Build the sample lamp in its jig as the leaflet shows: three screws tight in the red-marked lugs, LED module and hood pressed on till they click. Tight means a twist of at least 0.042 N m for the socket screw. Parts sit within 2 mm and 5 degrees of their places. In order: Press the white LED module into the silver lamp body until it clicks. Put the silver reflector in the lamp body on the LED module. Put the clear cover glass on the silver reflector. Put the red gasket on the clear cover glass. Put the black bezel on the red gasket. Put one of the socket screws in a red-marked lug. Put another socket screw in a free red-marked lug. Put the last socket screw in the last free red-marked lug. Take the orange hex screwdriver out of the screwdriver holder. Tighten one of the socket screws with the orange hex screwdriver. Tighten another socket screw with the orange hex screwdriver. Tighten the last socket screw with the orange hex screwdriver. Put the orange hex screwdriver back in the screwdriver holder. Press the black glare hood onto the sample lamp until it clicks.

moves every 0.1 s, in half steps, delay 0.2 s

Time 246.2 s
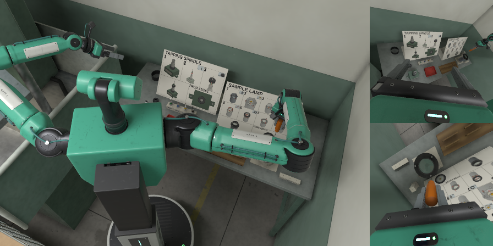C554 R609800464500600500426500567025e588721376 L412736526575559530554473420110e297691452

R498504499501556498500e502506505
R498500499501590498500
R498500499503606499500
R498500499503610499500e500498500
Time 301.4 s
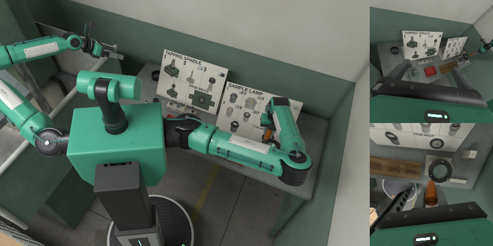C554 R595801453500600500600500498025e583722364 L412736526575559530554473420110e297691452

R497498497500392500500e500502500
R497496497500392500500
R496496498500390500500e501502503
R496498498499392502500e502504501
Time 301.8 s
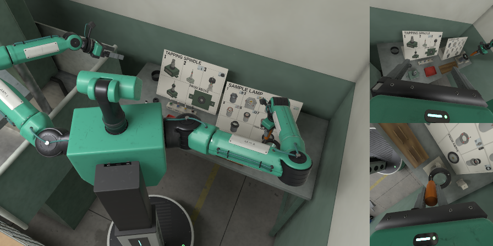C554 R594800453500600500570500571025e583722364 L412736526575559530554473420110e297691452

R497498497499392502500e502506505
R497498497500390500500
R497498497500390500500e501502503
R497496497498392499500
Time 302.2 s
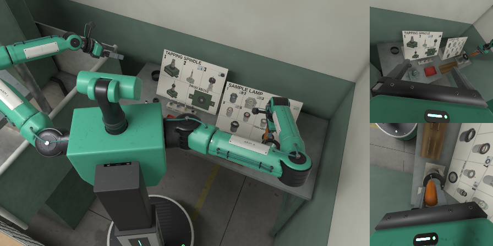C554 R594800453499600500495500600025e583722364 L412736526575559530554473420110e297691452

R499496497500400500500e501502503
R499498497500436500500
hold
hold
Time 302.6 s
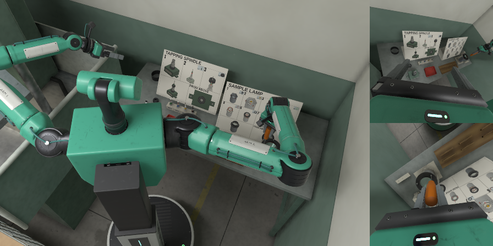C554 R594800453500600500425500566025e583722363 L412736526575559530554473420110e297691452

R497496497500500500500
hold
R499498497
R499504497500508500500
R499508497500524500500
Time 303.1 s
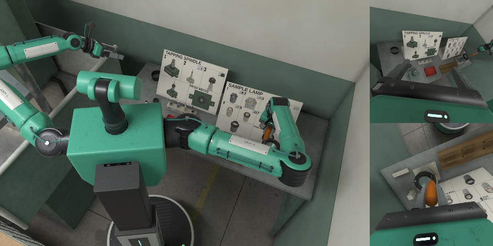C554 R594800453500600500418500558025e583722363 L412736526575559530554473420110e297691452

R498504499501558498500e502504501
R498500499501590498500
R498500499503606499500e501504503
R498500499503608499500
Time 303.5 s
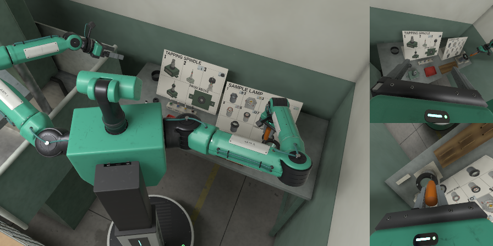C554 R594802453500600500440500580025e583722364 L412736526575559530554473420110e297691452

R500500500503610499500e501504503
R500500500503610499500
R501500498503608499500e500502500
R501500498503608499500
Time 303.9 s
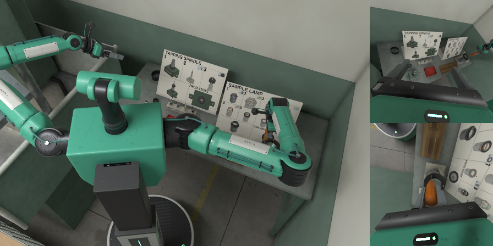C554 R594802453500600500518500598025e583722364 L412736526575559530554473420110e297691452

R501500498503608499500e500506500
R501500498501610498500
R501500498501608498500e501502503
R501500498501610498500
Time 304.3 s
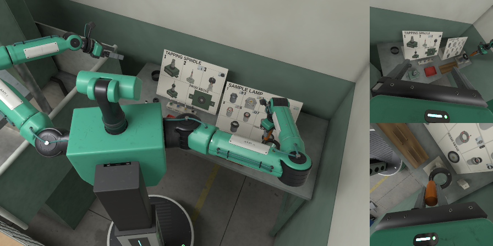C554 R594802453500600500584500554025e583722364 L412736526575559530554473420110e297691452

R502500496501608498500e501500503
R502500496501608498500
R500500496501610498500e500500500
R500500496501608498500
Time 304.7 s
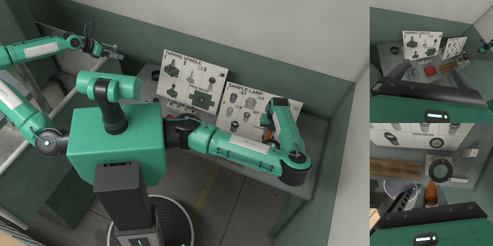C554 R594802453499600500597500474025e583722364 L412736526575559530554473420110e297691452

R500500496501608498500e500504500
R499500497501610498500
R499500497501610498500e501502503
R499500497501608498500
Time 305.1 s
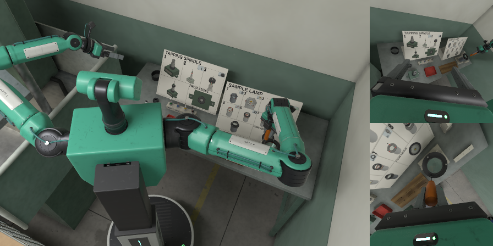C554 R594802453500600500547501412025e583722364 L412736526575559530554473420110e297691452

R499500497501608498500e501502503
R499500497501608498500
R497500497501608498500e501502503
R497500497500608500500
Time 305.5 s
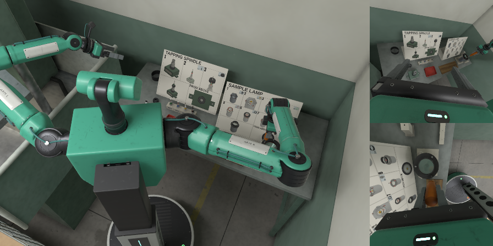C554 R594802453500600500467500406025e583722363 L412736526575559530554473420110e297691452

R499500497500608500500e502502505
R499500497500600500500
R497500497500562500500
R497500497500522500500
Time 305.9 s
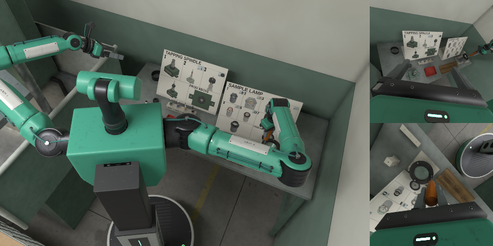C554 R594802453500600500408500460025e583722363 L412736526575559530554473420110e297691452

hold
hold
R499494497500490500500
R499490497500476500500e500502500
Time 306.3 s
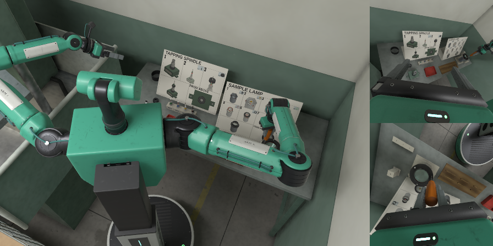C554 R594802453500600500403500478025e583722363 L412736526575559530554473420110e297691452

R499490497500442500500e501506503
R499494497500408500500e501502503
R499496497500394500500e501502503
R498498499500392500500
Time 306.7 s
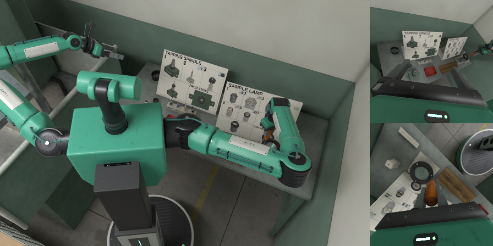C554 R594801452500600500414500448025e583722363 L412736526575559530554473420110e297691452

R498498499500392500500e502502505
R499498497500392500500
R499496497500390500500e501504503
R498496499500392500500
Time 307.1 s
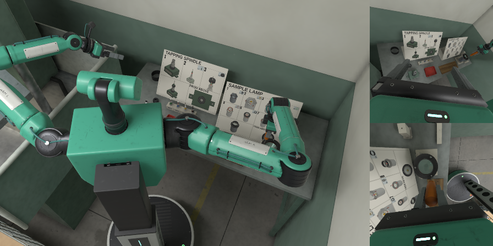C554 R594801453500600500480500402025e583722363 L412736526575559530554473420110e297691452

R498498499500392500500e502504505
R498498499500392500500
R498498499500392500500e502504505
R498498499500392500500
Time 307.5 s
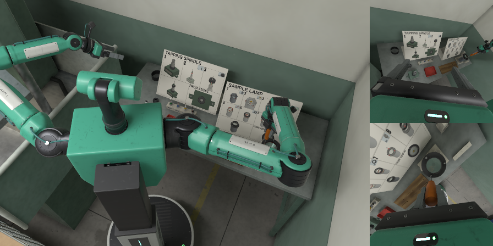C554 R595801453500600500558500418025e583722363 L412736526575559530554473420110e297691452

R499496497499392502500e501502503
R499496497499390502500
R496496498500392500500e501504503
R496498498500392500500
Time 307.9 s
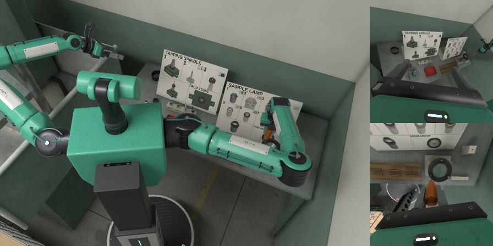C554 R595801453500600500599500487025e583722364 L412736526575559530554473420110e297691452

R496498498500392500500e501502503
R496498498499392502500e502506501
R497498497499392502500
R497498497500392500500e501502503
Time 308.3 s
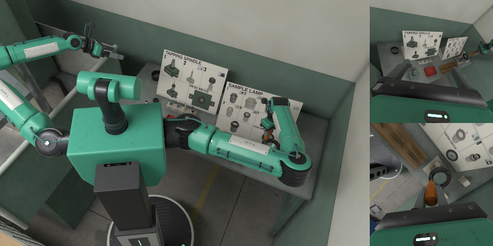C554 R594801453500600500577500564025e583722364 L412736526575559530554473420110e297691452

R497496497500390500500
R497496497500390500500e500500500
R497498497500392500500
R497498497500392500500e500502500
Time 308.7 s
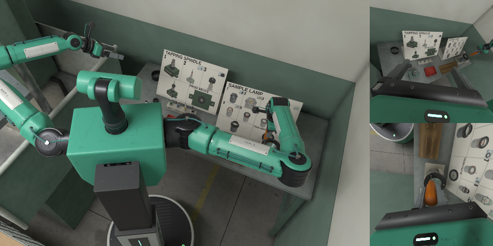C554 R594800453500600500505500600025e583722363 L412736526575559530554473420110e297691452

R497496497498392499500
R499498497497398501500e503504503
R499498497499438502500
R499498497500478500500
